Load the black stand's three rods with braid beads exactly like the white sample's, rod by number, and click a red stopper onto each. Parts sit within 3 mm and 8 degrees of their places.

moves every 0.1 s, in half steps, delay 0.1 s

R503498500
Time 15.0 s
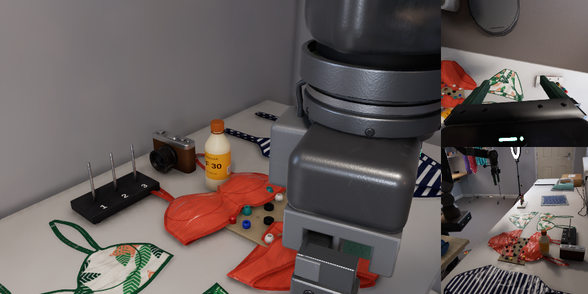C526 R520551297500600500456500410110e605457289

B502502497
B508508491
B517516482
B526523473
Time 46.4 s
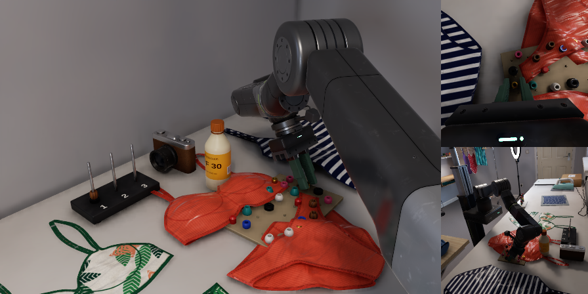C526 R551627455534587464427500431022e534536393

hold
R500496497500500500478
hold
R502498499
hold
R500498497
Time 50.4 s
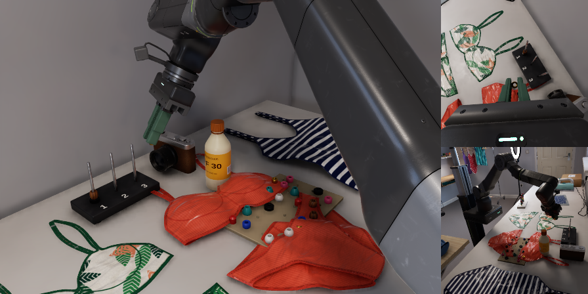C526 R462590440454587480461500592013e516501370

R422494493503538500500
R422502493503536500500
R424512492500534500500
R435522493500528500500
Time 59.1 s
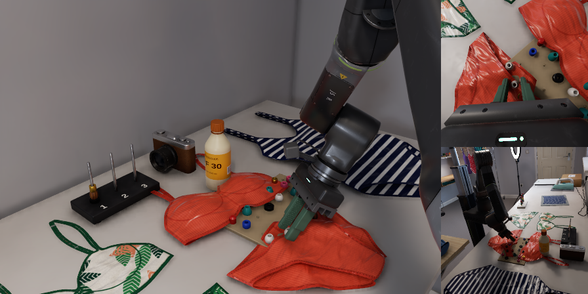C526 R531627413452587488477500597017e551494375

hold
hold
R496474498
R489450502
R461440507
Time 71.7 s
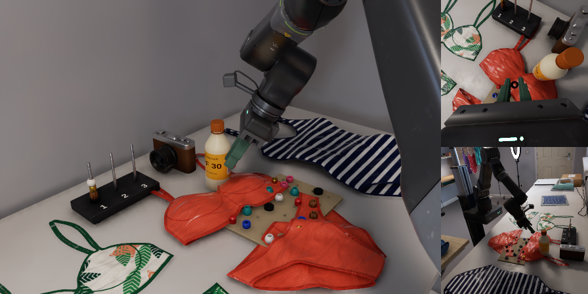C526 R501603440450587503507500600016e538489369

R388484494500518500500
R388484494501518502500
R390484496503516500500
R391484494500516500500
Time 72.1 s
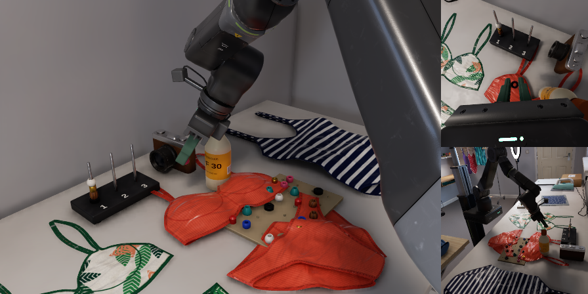C526 R477600439451587510520500598016e525489364

R388484494500516500500
R390486493501516502500
R393486493501514502500
R400488495501512502500
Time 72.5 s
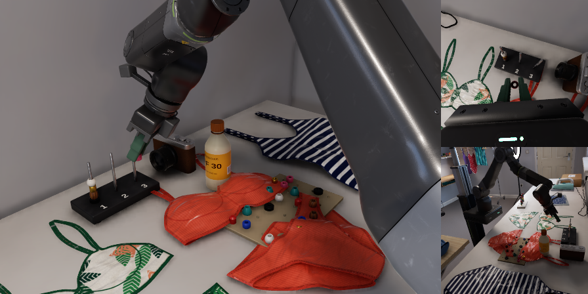C526 R453597438453587516532500595016e513491360

R415494497500508500500
R434498497500506500500
R455500497
R473498497
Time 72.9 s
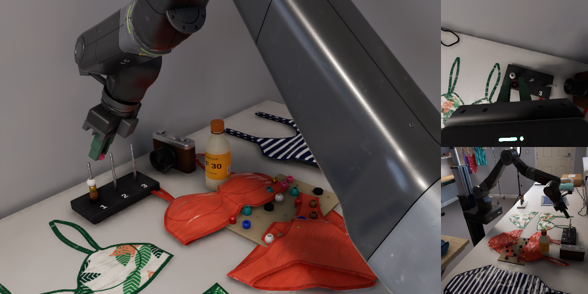C526 R436596438454587518537500593016e503496357

R487498498
hold
hold
hold
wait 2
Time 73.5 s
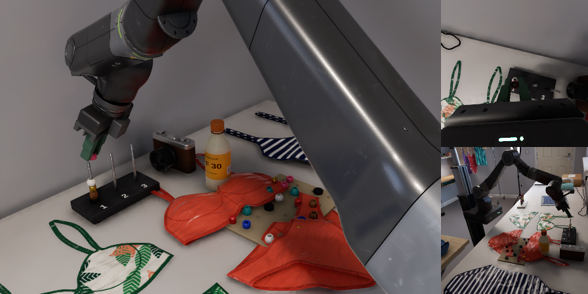C526 R433596438454587518537500593016e501498357

R504498499
hold
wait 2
R489502502
R478506506
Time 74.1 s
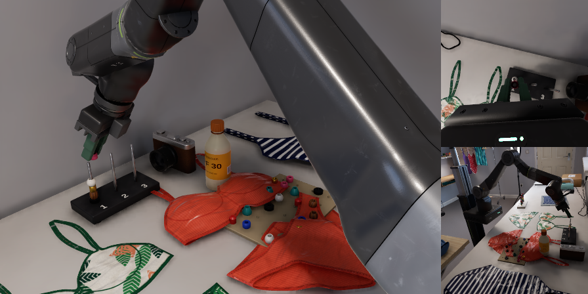C526 R434596438454587518537500593016e501498357

R481508503
R493506501
R500508500
R500512500
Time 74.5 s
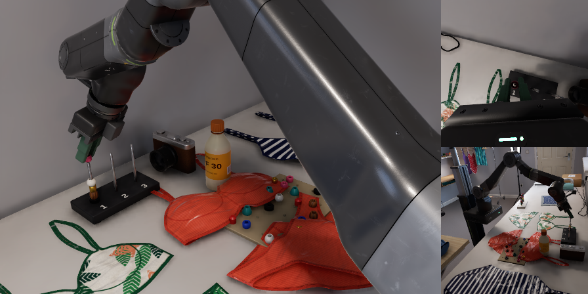C526 R430598439454587518537500593016e499501358

R500514500
R502516499
R502524499
R502532499
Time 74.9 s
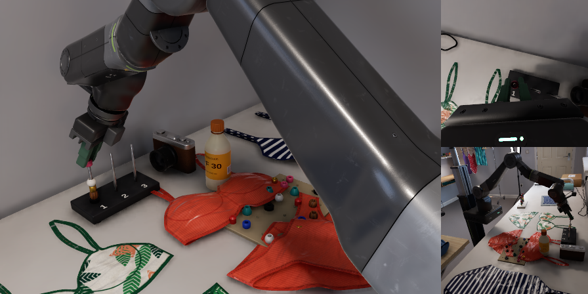C526 R430601439454587518537500593016e498502359

R502530499
R502522499
R502512499
R502506499500500500510
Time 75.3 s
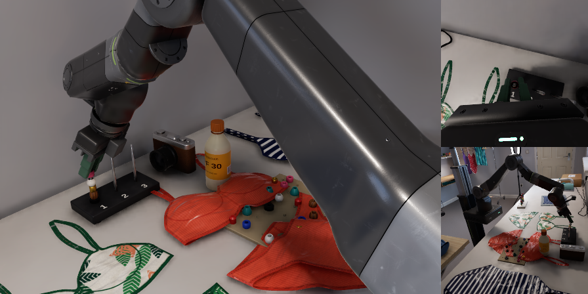C526 R430607439454587518537500593016e497506360

R502502499500500500509
hold
hold
hold
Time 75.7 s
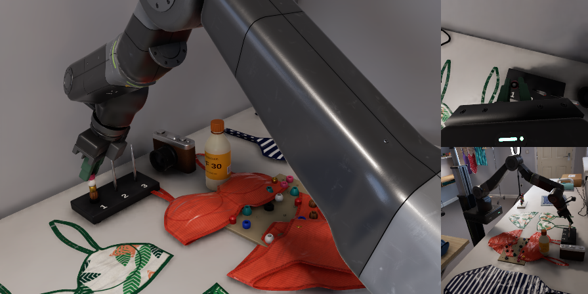C526 R430609439454587518537500593016e497506361

hold
hold
hold
R502474499
R503448497
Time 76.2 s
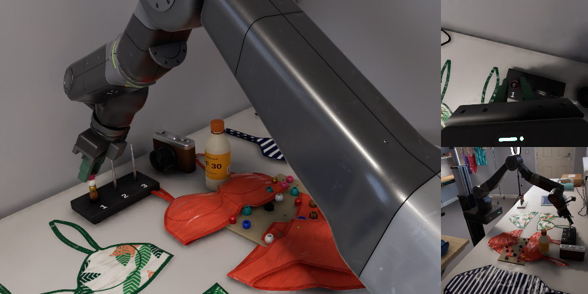C526 R430608439454587518537500593025e497506361

R513436497
R529446496
R555470497
R580494494500500500503
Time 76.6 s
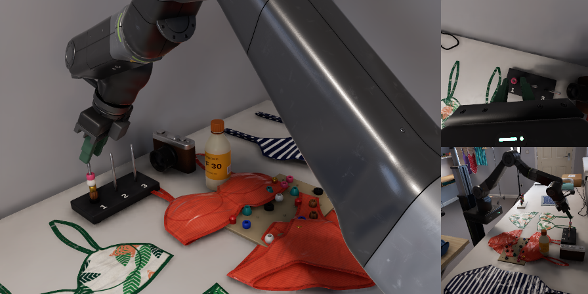C526 R434597439454587518537500593025e500499358

R596512491
R601520491
R603524490
R603524490
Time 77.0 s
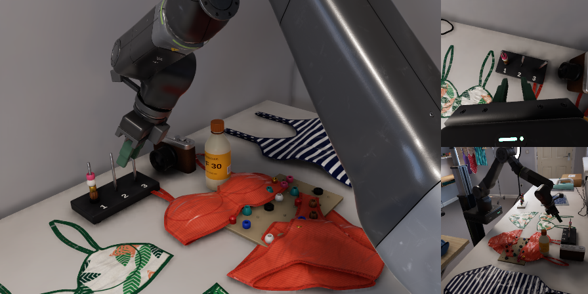C526 R455600437453587519537500593028e510492358

R601522491
R601524491
R601524491
R601522491
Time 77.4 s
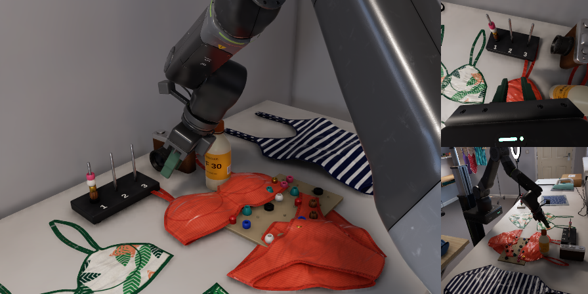C526 R474605436453587518537500593028e520488360

R601522491
R601524491
R596526491
R586528491
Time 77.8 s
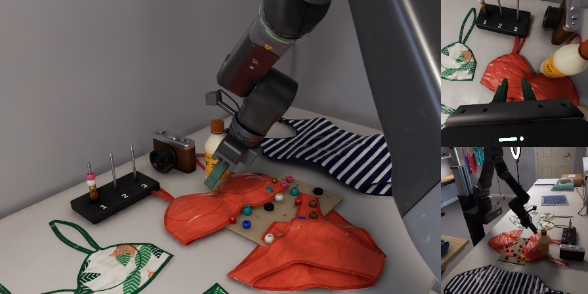C526 R498611434453587518537500593028e531486364

R567528492
R549528495
R527524495
R513518497
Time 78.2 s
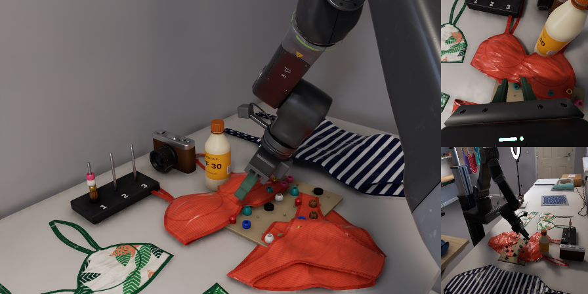C526 R511617433453587518537500593028e539488368

R503510497
hold
hold
hold
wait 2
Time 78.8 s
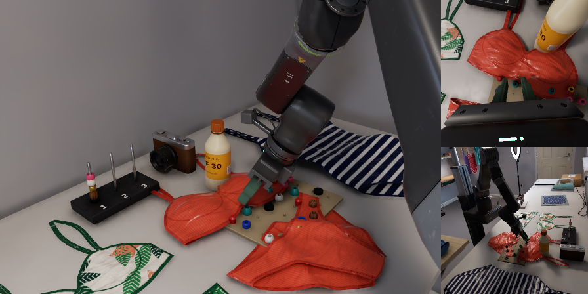C526 R512619433454587518537500593028e540490370

R497498497
hold
R497498497
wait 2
R502518499
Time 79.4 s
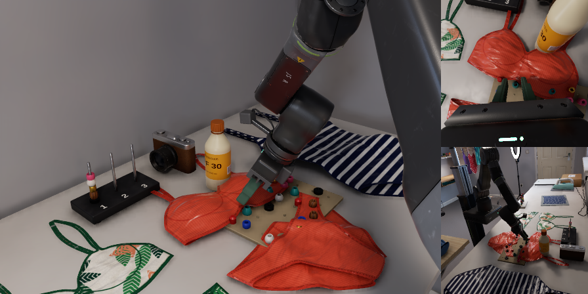C526 R512619433454587518537500593028e539490369

R502536499
R500536500
R500526500
R502516499
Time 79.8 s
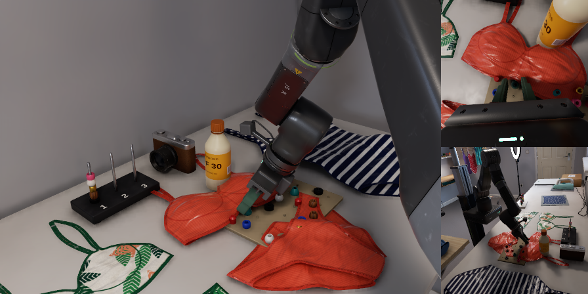C526 R512625433454587518537500593028e539493373

R500508497
hold
R499500498
R499500498500500500472
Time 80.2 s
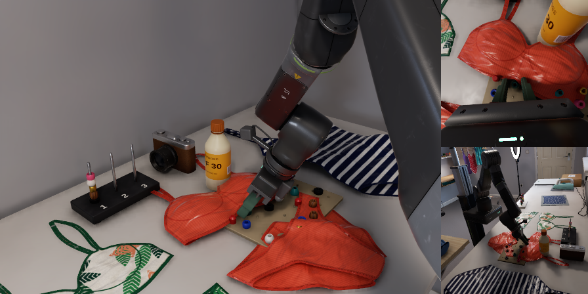C526 R512627433454587518537500593028e539495374

R500498497
hold
hold
hold
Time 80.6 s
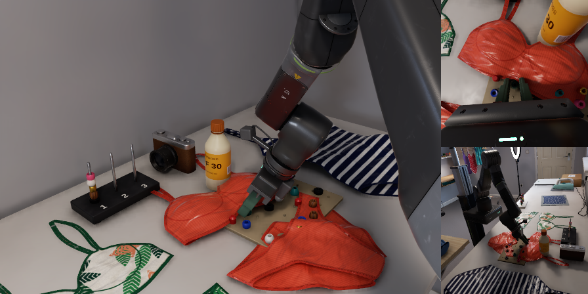C526 R512627433454587518537500593020e539495374

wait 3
R499476498
R492454499
R467442499
R439442500502502499500
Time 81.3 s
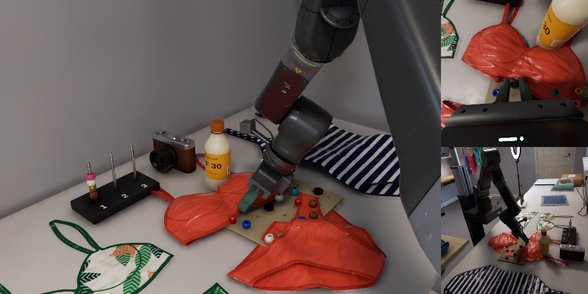C526 R511623433454587518537500593020e539492372

R418450503
R408458504501504502500
R405464504
R402466503500504500500
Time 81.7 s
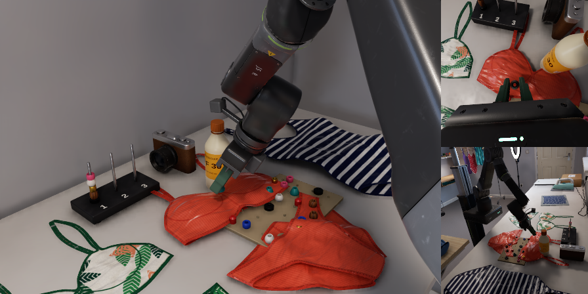C526 R495612434454587519539500592020e530488365

R402468503500504500500
R402468503
R403466502501504502500
R402466503
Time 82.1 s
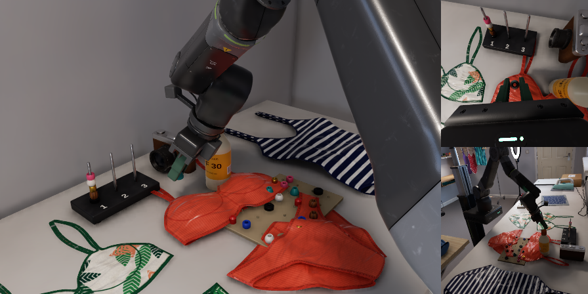C526 R474606435455587520541500591020e520488360

R402468503500504500500
R403470505500504500500
R408476504
R415482503501502502500
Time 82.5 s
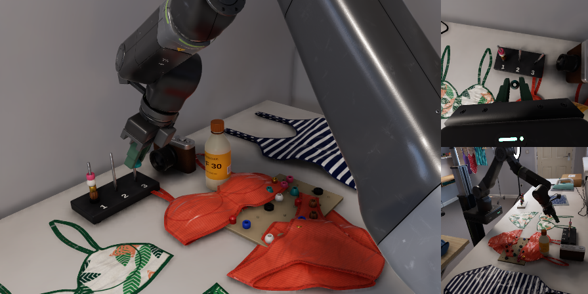C526 R456600436455587521543500590020e510490356

R430488503501502502500
R445492501
R462496502
R476500500
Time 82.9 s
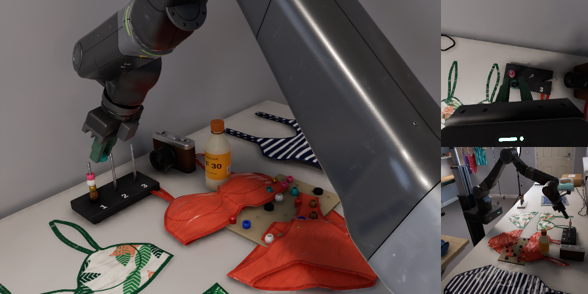C526 R437596437455587522545500589020e502495355

hold
R499496498
hold
R502498499
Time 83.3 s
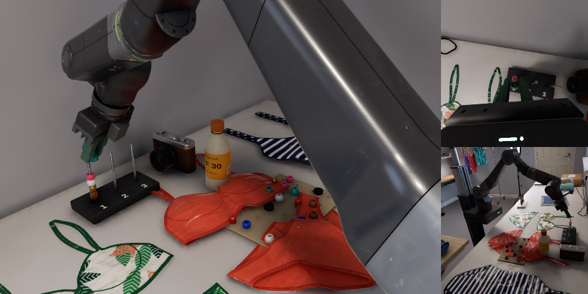C526 R434597437455587522545500589020e501497355

hold
hold
hold
R503498500
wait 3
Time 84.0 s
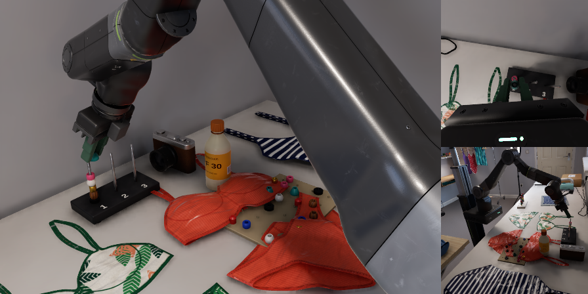C526 R434597438455587522545500589020e501497356

R488502505
R477504507
R481508506
R491508502
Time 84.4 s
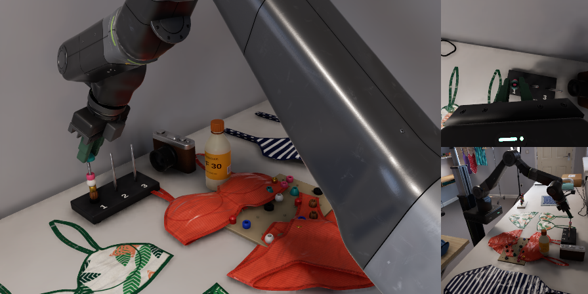C526 R431598439455587522545500589020e499499356

R499510498
R499512498
R502516499
R502518499
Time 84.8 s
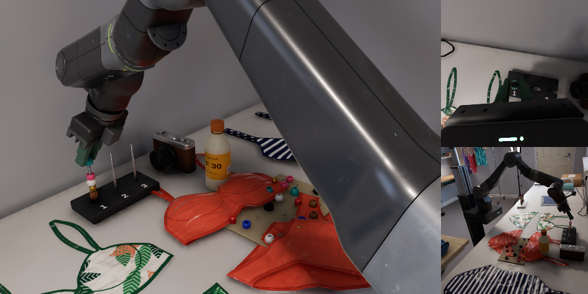C526 R430600439455587522545500589020e498501357

R502522499
R502522499
R502516499
R502508499500502500510
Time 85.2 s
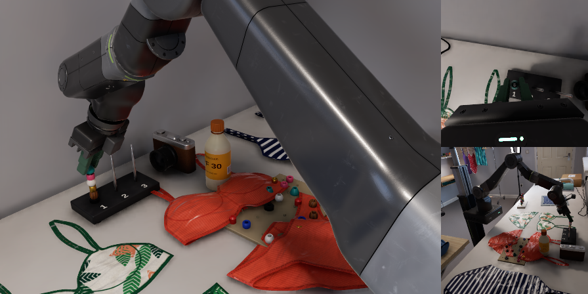C526 R430605439455587522545500589020e497503358

R502502499500502500509
R502500499500500500500
R502498499
hold
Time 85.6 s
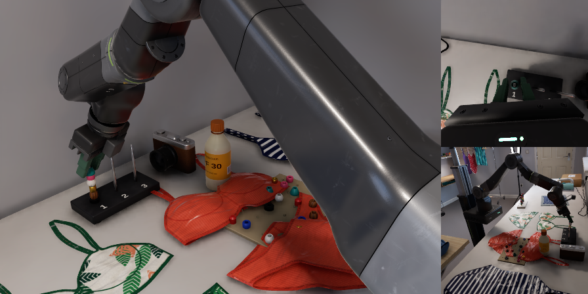C526 R430606439455587523545500589029e497504359

hold
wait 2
R502472499
R507446499
R531432505500504500500
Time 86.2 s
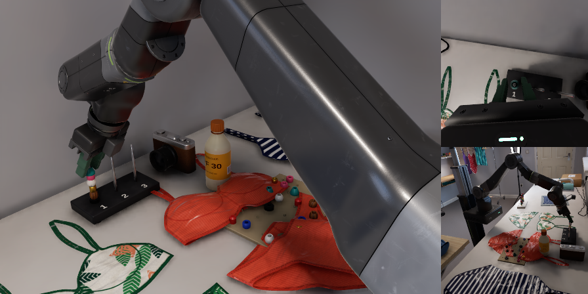C526 R430604439455587522545500589029e497503358

R556438512500506500500
R581452519500510500500
R596468522500512500500
R603474524500512500500
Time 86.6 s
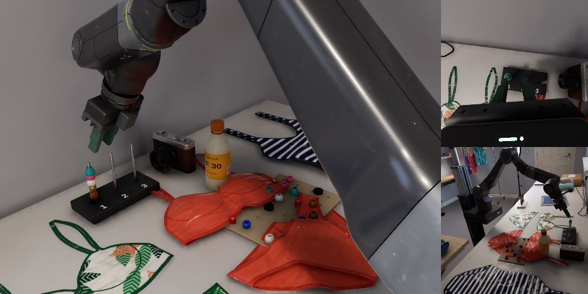C526 R438592441456586524548500588029e505494356

R603474524500514500500
R603474524500516500500
R602476522500514500496
R603476524499514498500
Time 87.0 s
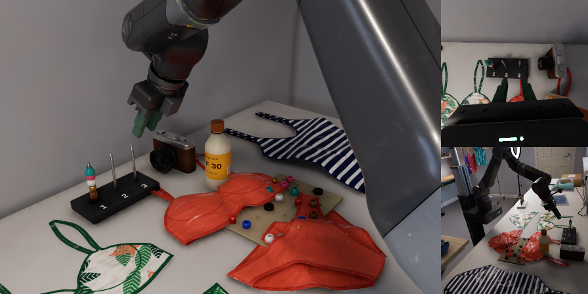C526 R463586447459586529558500581029e516486356

R603474524499516498500
R605474522502516499500
R603476521502516499500
R602476522500518500500
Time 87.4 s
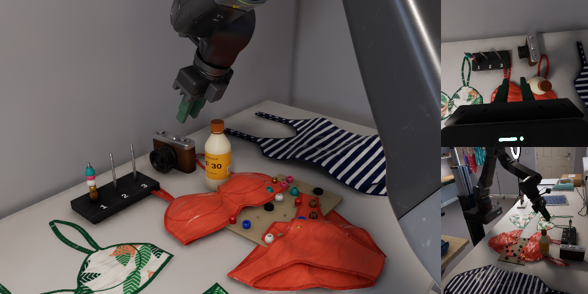C526 R485581452462586533567500575025e527481356

R602476522500518500500
R603474524500516500500
R603474524499516498500
R602476522499516498500
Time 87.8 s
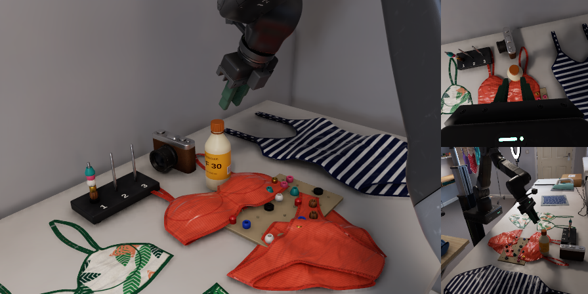C526 R508576458467586538576500566025e537478356

R598482521502516499500
R588508519502516499500
R575540516500514500500
R557572514500514500500
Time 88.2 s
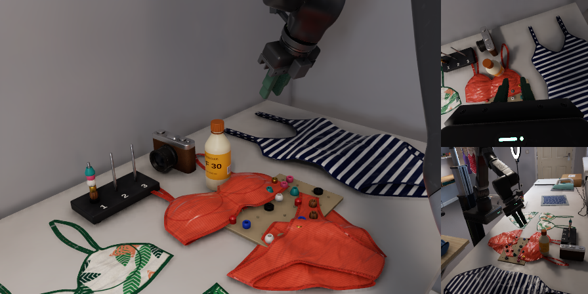C526 R529574462472587541583500556025e545477357

R543590507502514499500
R528598502502514499500
R518600500500514500500
R510598499500512500500
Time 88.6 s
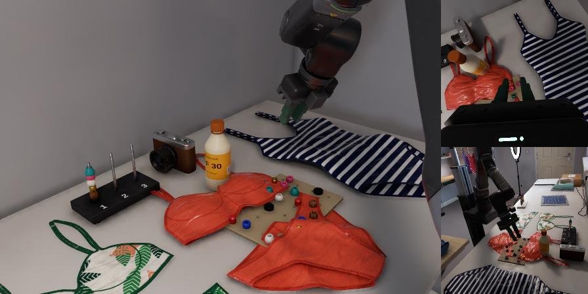C526 R539592465476587544588500547025e547484366

R507592499502510499500
R503576497502508499500
R502560499500506500500
R500540497
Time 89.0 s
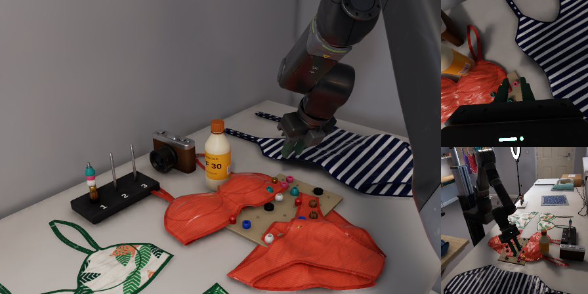C526 R540612465480587546591500540025e546494374

R500524497
R500508497
hold
hold
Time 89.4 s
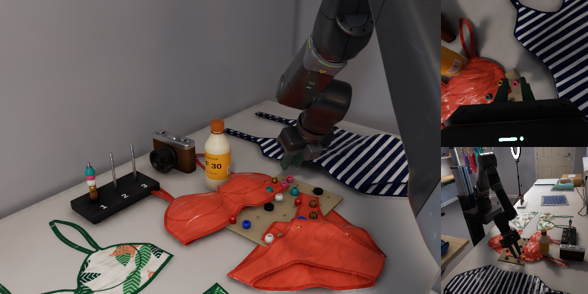C526 R541619465480587546592500539025e545498377

hold
hold
R499498498
R497498497
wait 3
R500516500
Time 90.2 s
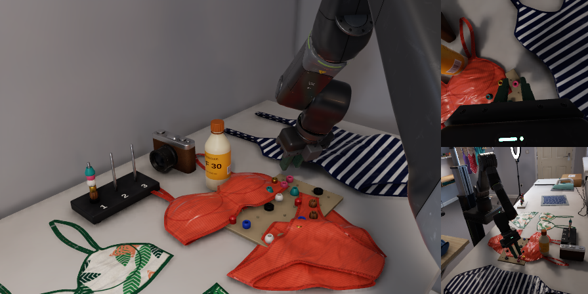C526 R540619465480587546592500539025e545498377

R500532500
R500536500
R500524500
R499514498
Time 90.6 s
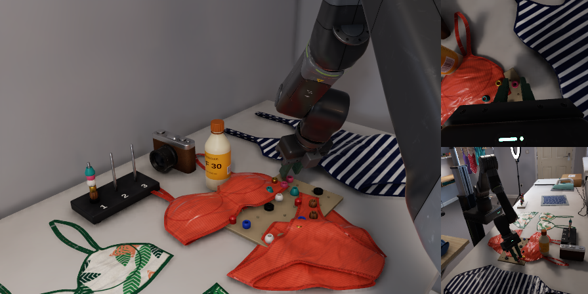C526 R540624466480587545592500539025e545501380

R500508497
hold
hold
hold
